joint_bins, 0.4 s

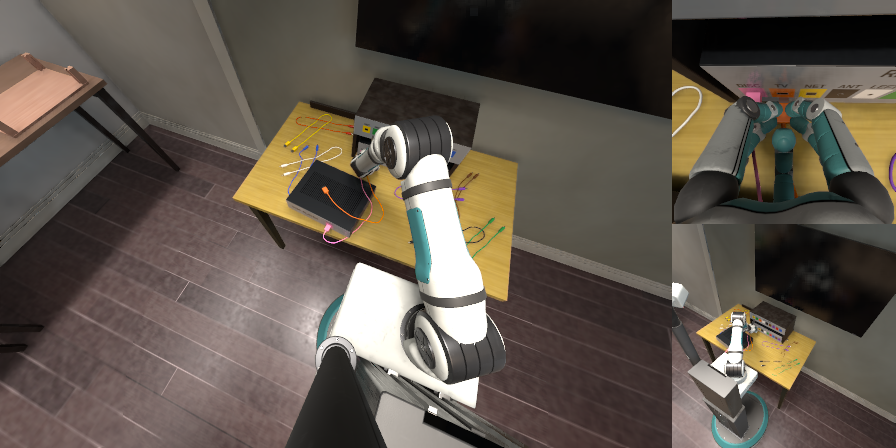R joints -34 60 89 65 -24 107, 707 329 817, 72 3 -70, -56 -58 -60, 19, tips 0 -17 147, 16 -5 147, 11 10 145, 12 -17 93, -14 -7 145. Torso joints 714. Base. Camera -1 212 1637, 39 16 -91, 37 -93 0

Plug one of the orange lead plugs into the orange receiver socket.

129 131 122 130 128 124 7 128 128 128 128 128 128 128 128 128 128 128 128 128 128 128 128 128 128 128
